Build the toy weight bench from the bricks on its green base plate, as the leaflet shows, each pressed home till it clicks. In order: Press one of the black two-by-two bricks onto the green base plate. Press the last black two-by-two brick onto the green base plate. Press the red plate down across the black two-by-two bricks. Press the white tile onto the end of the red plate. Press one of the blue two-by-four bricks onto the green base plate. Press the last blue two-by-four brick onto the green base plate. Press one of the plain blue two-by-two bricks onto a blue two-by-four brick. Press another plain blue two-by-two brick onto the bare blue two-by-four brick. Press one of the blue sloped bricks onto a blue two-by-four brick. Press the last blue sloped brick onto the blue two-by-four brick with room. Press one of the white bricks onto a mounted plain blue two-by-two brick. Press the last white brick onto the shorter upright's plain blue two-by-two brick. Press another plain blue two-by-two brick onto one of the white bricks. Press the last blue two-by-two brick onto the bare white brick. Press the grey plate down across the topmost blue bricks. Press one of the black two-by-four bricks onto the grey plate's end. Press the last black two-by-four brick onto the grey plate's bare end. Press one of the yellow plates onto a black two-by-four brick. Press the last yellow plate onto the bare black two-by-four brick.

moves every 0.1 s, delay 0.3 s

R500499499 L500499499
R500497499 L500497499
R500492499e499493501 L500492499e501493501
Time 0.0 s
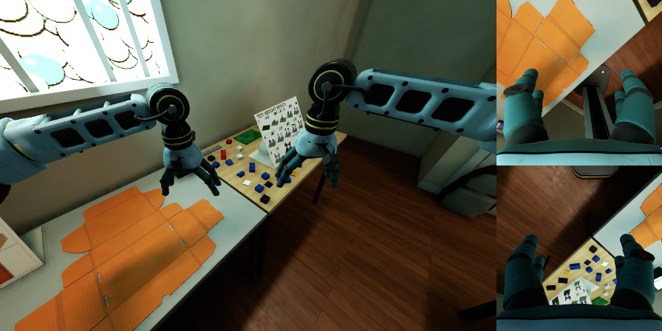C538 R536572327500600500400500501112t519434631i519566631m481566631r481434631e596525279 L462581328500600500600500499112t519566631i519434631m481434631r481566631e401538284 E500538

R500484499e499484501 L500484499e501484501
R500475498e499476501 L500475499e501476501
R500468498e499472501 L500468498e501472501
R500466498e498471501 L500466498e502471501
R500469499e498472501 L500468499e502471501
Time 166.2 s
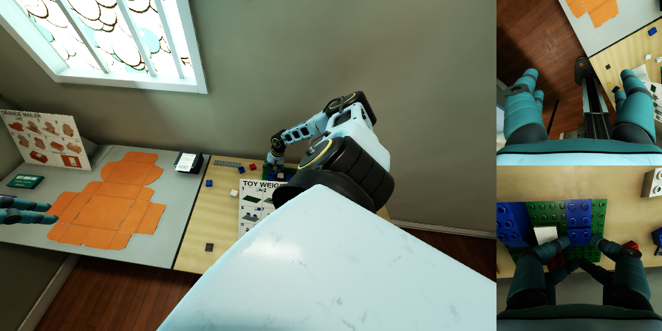C554 R533683374494600498402495518025t518481629i519521630m481505626r481495625e566568337 L397575263500600500562500578112t519566631i519434631m481434631r481566631e394531187 E448554

Ri499455469
Ri499455469
R500503498t500530485i500455471
R501500498
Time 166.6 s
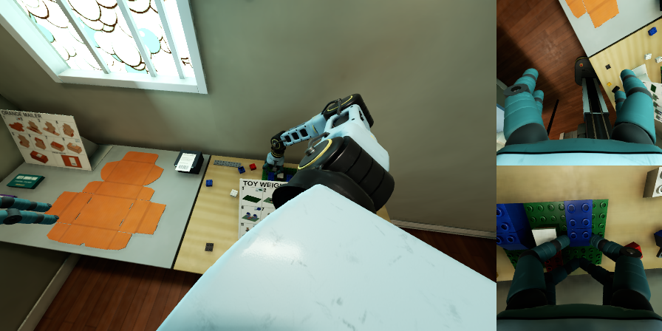C554 R533685374494600498402495519025t519481629i519521630m481505626r481495625e565570337 L397575263500600500562500578112t519566631i519434631m481434631r481566631e394532188 E448554

R501499498
hold
hold
hold
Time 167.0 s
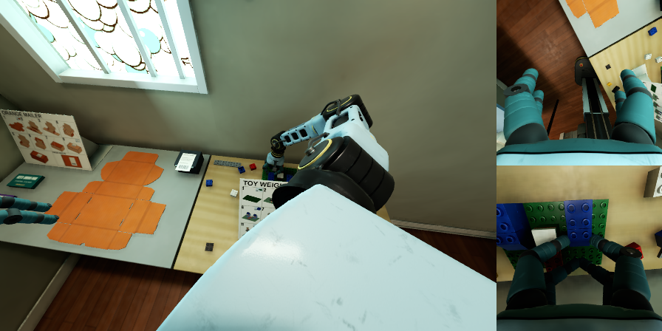C554 R533684374495600498402495519025t519481629i519521630m481505626r481495625e565570337 L396575263500600500562500578112t519566631i519434631m481434631r481566631e394532188 E448554

R500499499t500516494i500474489m500485491r500514492
Rt500499500i500499500m500501500r500500501
Rt500498500i500502500m500502500r500498500
R500498499t500496500i500504500m500504500r500496500
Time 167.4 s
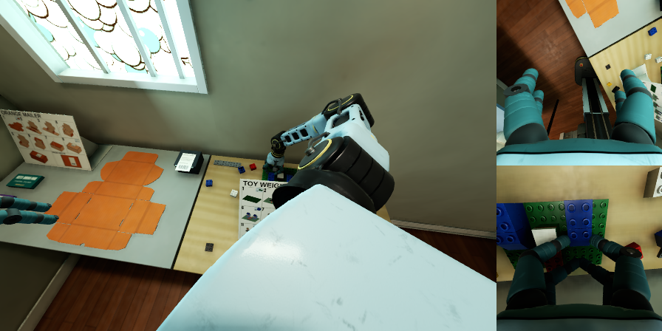C554 R533684374494600498402495519025t519481629i519521631m481505626r481495625e566570337 L397575263500600500562500578112t519566631i519434631m481434631r481566631e394531187 E448554

hold
R500495499
R500483499t500500501i500499500m500510503r500491503
R499471498500499500500t500500501i500499500m500512504r500488504
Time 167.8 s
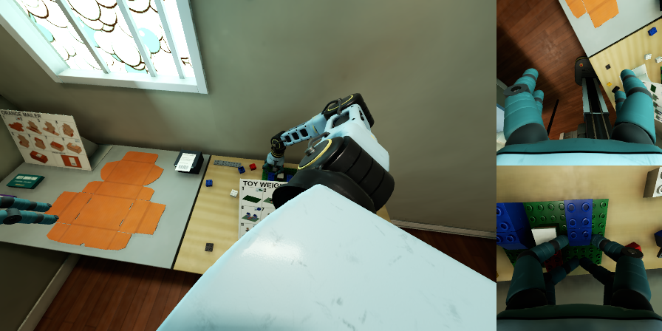C554 R533684374494600498402495519031t519478630i519524631m481508626r481492626e565570337 L397575263500600500562500578112t519566631i519434631m481434631r481566631e394531187 E448554

R493467495500494500500t500499501m500513504r500487504
R485473490500487499500t500502501i500497500m500507503r500493503
R471483484500476499500t500504499i500491498m500494499r500506499
R459491479501467498500t500502500i500498500m500501501r500499501
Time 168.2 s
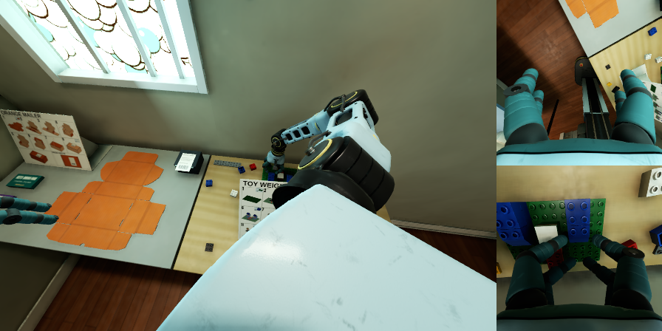C554 R533680374494600498402495519033t519476630i519525631m481515628r481485628e567566336 L397575263500600500562500578112t519566631i519434631m481434631r481566631e394531187 E448554

R452500476501462498500t500509497i500487496m500487496r500513496
R449505474502460498500t500499501i500502501m500504501r500496501e480520506
R449511474502459499500
R451514474502460499500
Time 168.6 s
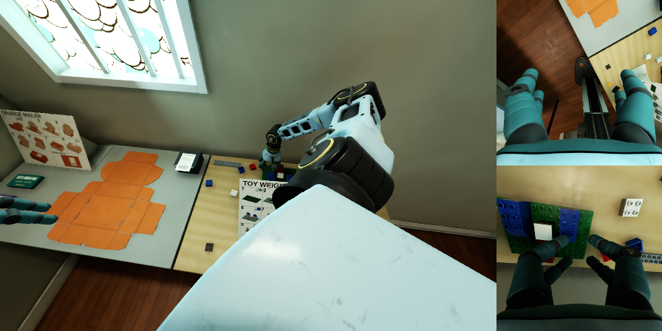C554 R525673370496600498400496496025t519479630i519520630m481518630r481482630e568563337 L396574263500600500562500578112t519566631i519434631m481434631r481566631e394531187 E448554

R459516478502467499500
R469517483502475499500
R482516490501486500500
R493515494
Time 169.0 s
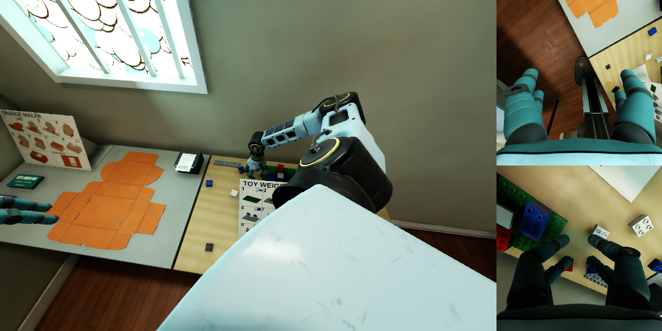C554 R508676362499600499413499450026t519478631i519521631m481521631r481480631e561570339 L397575263500600500562500578112t519566631i519434631m481434631r481566631e394532187 E448554

R499510497
hold
hold
hold
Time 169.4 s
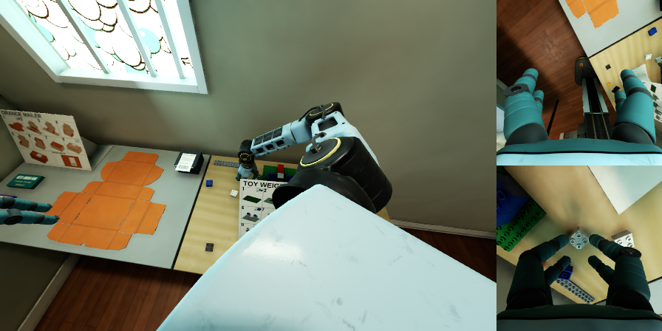C554 R500682357500600500427500432028t519478631i519522631m481522631r481478631e555577339 L397575263500600500562500578112t519566631i519434631m481434631r481566631e394532187 E448554

R500507500
R500515500
R501520500
R501518500t500505500i500495500m500495500r500504500
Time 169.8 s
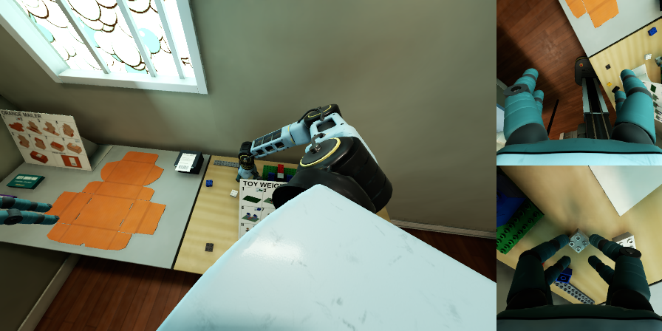C554 R500683357500600500427500432028t519478631i519522631m481522631r481478631e554578339 L397575263500600500562500578112t519566631i519434631m481434631r481566631e394532187 E448554

R501512499
Rt500505500i500495500m500495500r500504500
Rt500505500i500495500m500495500r500504500
R500500499t500505500i500495500m500495500r500504500
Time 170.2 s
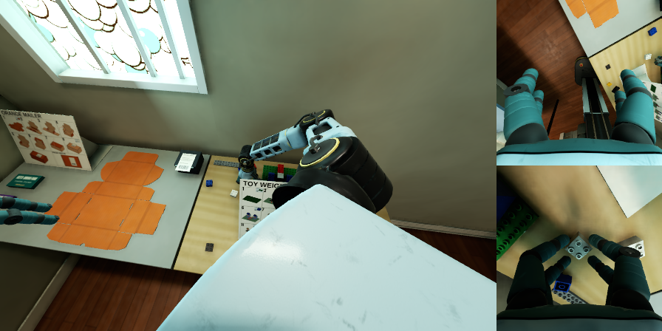C554 R500690358500600499427500432024t519480631i519520631m481520631r481480631e552581338 L397575263500600500562500578112t519566631i519434631m481434631r481566631e394532187 E448554

Rt500505500i500495500m500495500r500504500
Rt500505500i500495500m500495500r500504500
Rt500500499i500499500m500501500r500504500
Rt500505498i500492497m500493497r500507498
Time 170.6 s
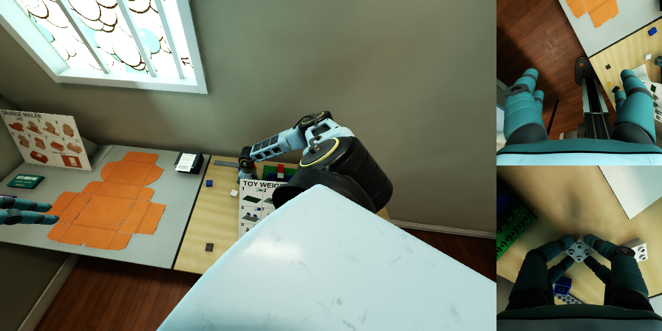C554 R500691358500600500427500432012t519486631i519514631m481514631r481484631e551582338 L397575263500600500562500578112t519566631i519434631m481434631r481566631e394532187 E448554

Rt500514494i500479490m500480490r500519491
Rt500520490i500471483m500470483r500527484
R501499499t500515493i500478488m500477488r500522488
hold
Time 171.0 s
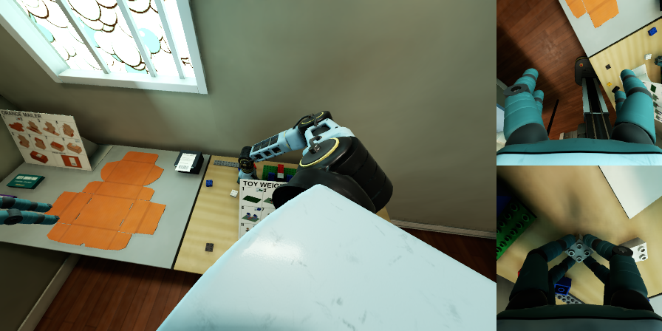C554 R499691358500600500427500432008t519488631i519512631m481513631r481487631e551583337 L397575263500600500562500578112t519566631i519434631m481434631r481566631e394532187 E448554

R501490499i500478488
R500475499
R504463499
R511461500t499514493i500477487m500476487r500523488
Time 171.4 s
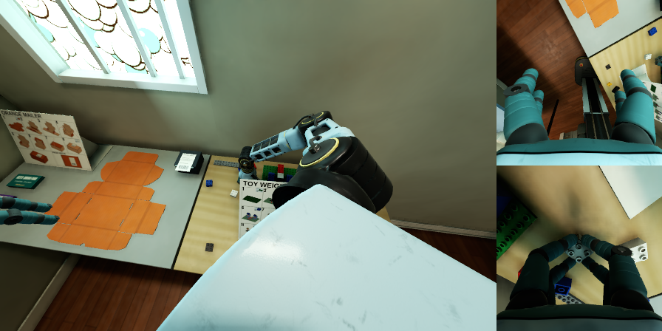C554 R500691358500600500427500432004t520491630i519510630m481511630r481488630e551582337 L397575263500600500562500578112t519566631i519434631m481434631r481566631e394532187 E448554

R522466501500502500500t499516491i500474484m500473484r500526485
R533473503500503500500t499518490i500471481m500471482r500529482
R541480504500504500500t499519489i500470480m500469480r500530481
R545487504499504500500t498519490
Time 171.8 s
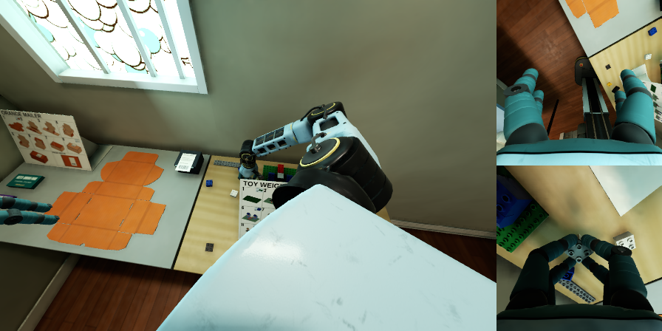C554 R502680358500600500427500432004t520491630i519510630m481511630r481488630e556576339 L397575263500600500562500578112t519566631i519434631m481434631r481566631e394532187 E448554

R546493505499505499500
R546498504499505499500t498516492i500473484m500473484r500527484
R542501504500504499500t499512495i501479489m501478489r501521489
R535504503500503499500i501479488m501478488
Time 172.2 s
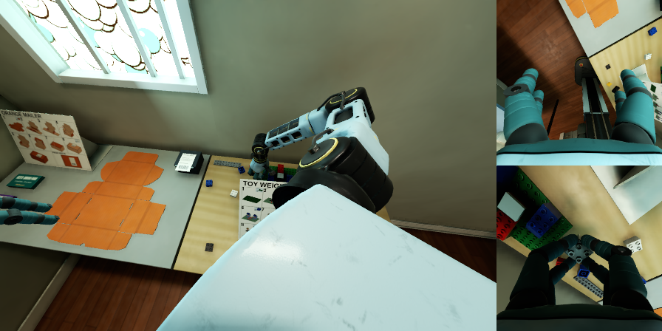C554 R515673359500600500424500436003t520491630i519510630m481510630r481488630e565566338 L397575263500600500562500578112t519566631i519434631m481434631r481566631e394532187 E448554

R523507502t499513494i501479488m501478488
R513509500i501479488m501478488
R504508499500501500500
R501505499
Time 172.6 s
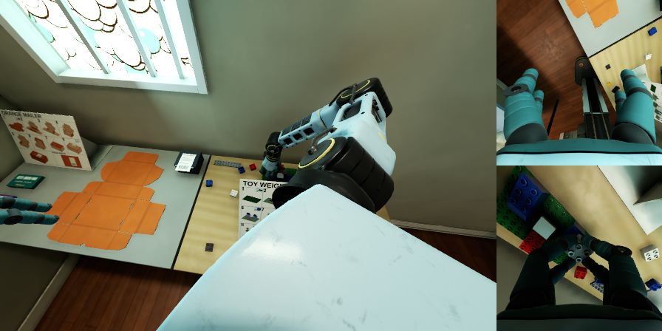C554 R528674361501600500421500439004t520490630i519510630m481511630r481488630e570560336 L397575263500600500562500578112t519566631i519434631m481434631r481566631e394532187 E448554

hold
hold
hold
R500500498501500501500
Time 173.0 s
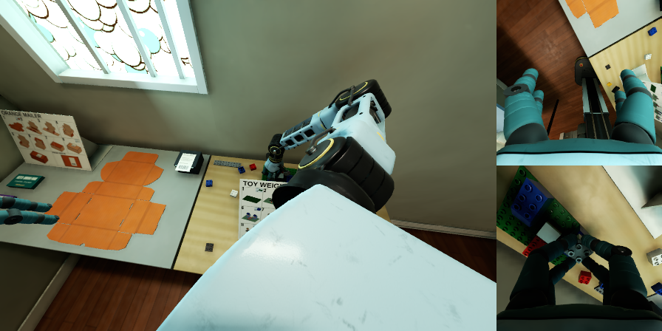C554 R530677361501600499420500440004t519490630i519510630m481511630r481488630e570561336 L397575263500600500562500578112t519566631i519434631m481434631r481566631e394532187 E448554

R500502497
R500503497500500501500
R500504498i501478488m501478488r501522488
R501506499
R501507499
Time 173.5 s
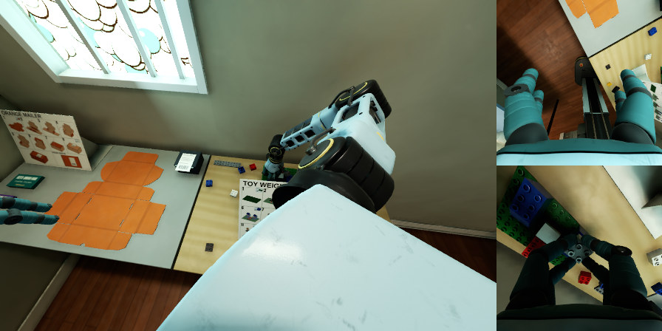C554 R530677361500600500420500440004t519490630i519510630m481511630r481488630e570561336 L397575263500600500562500578112t519566631i519434631m481434631r481566631e394532187 E448554

R500508499
R500509498i501477487m501476487r501523487
R500510498t498516492i501474485m501473485r501526485
R500507499t498518491i501472482m501471482r501529482
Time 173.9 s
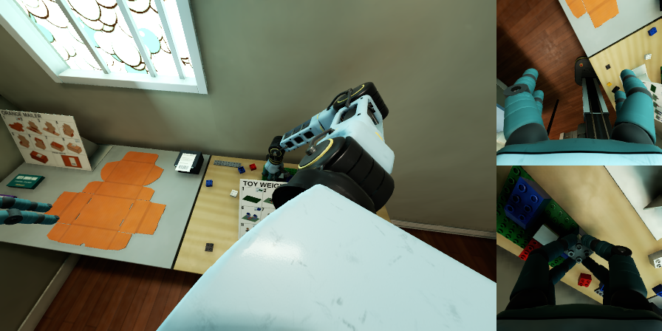C554 R530679361500600500420499440004t519490630i519510630m481511630r481488630e569563336 L397575263500600500562500578112t519566631i519434631m481434631r481566631e394532187 E448554

R500503499t499520489i500470481m500470481r500530482
R500499499
Ri500471481
hold
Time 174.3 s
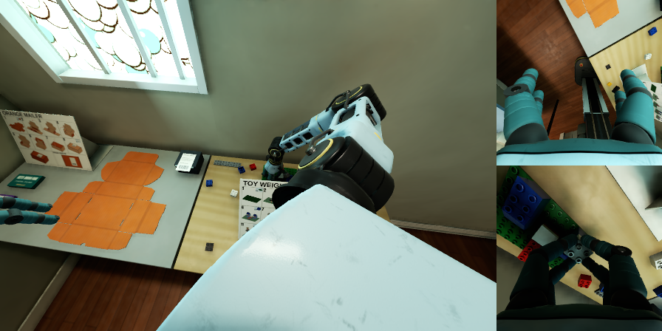C554 R530680362500600500420500440003t519491630i519509630m481510630r481488630e569564337 L396575263500600500562500578112t519566631i519434631m481434631r481566631e394532188 E448554

R500499498
hold
hold
Rt499514493i500477487m500477487r500523488
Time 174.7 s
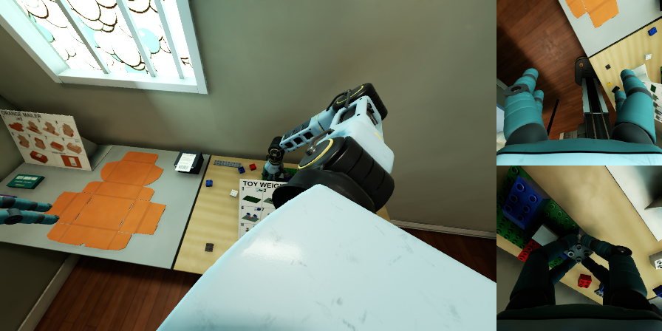C554 R530680361500600500420499440003t520491630i519509630m481510630r481488630e569563336 L397575263500600500562500578112t519566631i519434631m481434631r481566631e394532187 E448554

Rt499507497i500488495m500488495r500512495
R500498499t500501500i500499500m500499500r500501500
Rt500498500i500502500m500502500r500498500
R500498499t500496500i500504500m500504500r500496500
R500498499t499493500i500506500m500506500r500494500
R500497499t499492500i500507500m500507500r500493500
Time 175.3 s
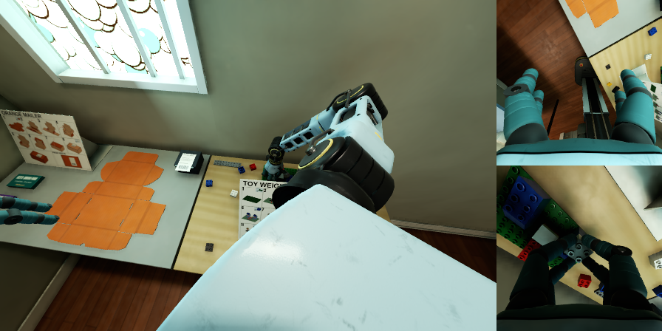C554 R530680361500600500420500440006t520489630i519511631m481512631r481487631e569563336 L397575263500600500562500578112t519566631i519434631m481434631r481566631e394532187 E448554

R500490499i500506500r500496500
R500478498t499498500i500503500m500502500r500499500
R497470497500497500500
R490471494500491500500t500500501
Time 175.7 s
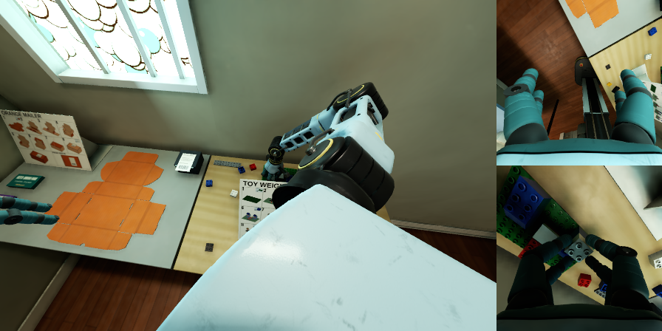C554 R530679361500600500420499440020t519482630i519517631m481518631r481480631e569563336 L397575263500600500562500578112t519566631i519434631m481434631r481566631e394532187 E448554

R476479490500480500500t500497501i500503501m500503501r500498501
R459487486500468500500i500503500
R447496482500458500500t500498500m500502500r500498500
R441502481500454500500i500501500m500501500r500499500
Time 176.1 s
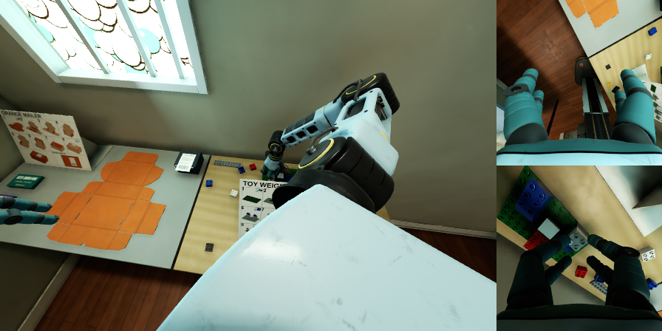C554 R528671360500600500424500436023t519480631i519519631m481519631r481480631e571557336 L397575263500600500562500578112t519566631i519434631m481434631r481566631e394532187 E448554

R440508480500452500500e471534509
R440513479501453500500e466536508
R441516478501452500500e460536507
R442519476501452500500
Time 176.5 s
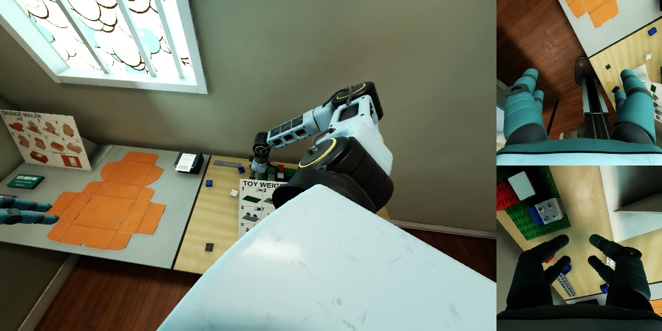C554 R511669355500600499462499408028t519478631i519522631m481522631r481478631e568563337 L397575263500600500562500578112t519566631i519434631m481434631r481566631e394532187 E448554

R448520477500457501500
R459520481501467501500
R474519487501479501500
R488517493
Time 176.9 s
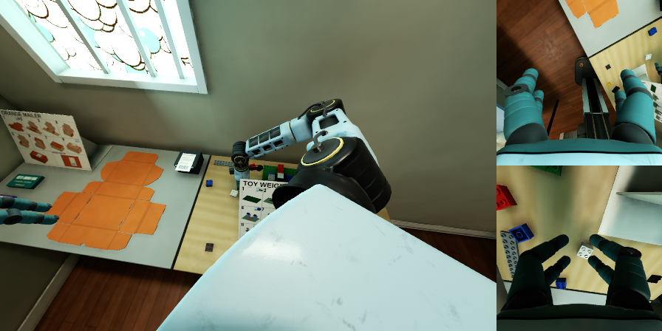C554 R491675348501600500517500402028t519478631i519522631m481522631r481478631e555575340 L397575263500600500562500578112t519566631i519434631m481434631r481566631e394531187 E448554

R497513496
R500508498
R501503499500500500500
hold
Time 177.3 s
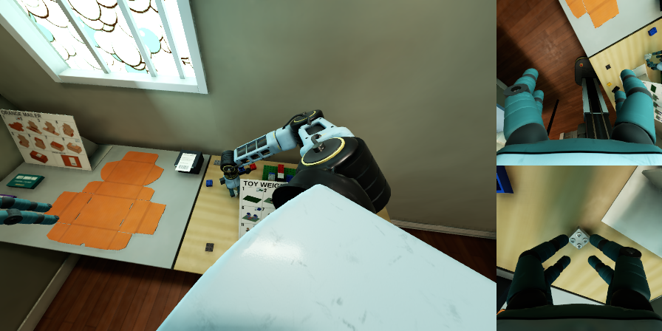C554 R482682344500600500541500409028t519478631i519522631m481522631r481478631e546582339 L397575263500600500562500578112t519566631i519434631m481434631r481566631e394531187 E448554

hold
hold
R501507499
R501515500
R501520500
